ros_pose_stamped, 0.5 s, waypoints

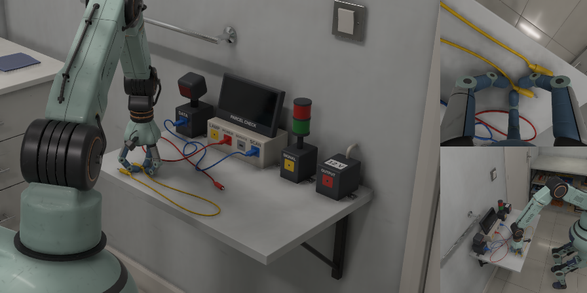R 483 195 779, -1 0 -100, 26 97 0, 19, tips 0 -18 132, 15 8 132, -15 9 132. Base. Camera -916 -806 1666, 79 44 -43, 49 -87 1
pose: {position: {x: 0.4826, y: 0.1954, z: 0.7792}, orientation: {x: -0.130, y: -0.992, z: 0.002, w: 0.005}}
gripper: {position: 0.0187}
thumb: {thumb_x: 0.0000, thumb_y: -0.0176, thumb_z: 0.1324}
index: {index_x: 0.0148, index_y: 0.0084, index_z: 0.1322}
middle: {middle_x: -0.0148, middle_y: 0.0090, middle_z: 0.1322}
base: {forward: 0.0000, left: 0.0000, turn_left: 0.000}

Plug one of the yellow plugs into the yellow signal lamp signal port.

pose: {position: {x: 0.4818, y: 0.1961, z: 0.7782}, orientation: {x: -0.129, y: -0.992, z: 0.002, w: 0.005}}
gripper: {position: 0.0093}
thumb: {thumb_x: 0.0000, thumb_y: -0.0126, thumb_z: 0.1324}
index: {index_x: 0.0108, index_y: 0.0064, index_z: 0.1322}
middle: {middle_x: -0.0108, middle_y: 0.0059, middle_z: 0.1321}
base: {forward: 0.0002, left: 0.0000, turn_left: 0.000}
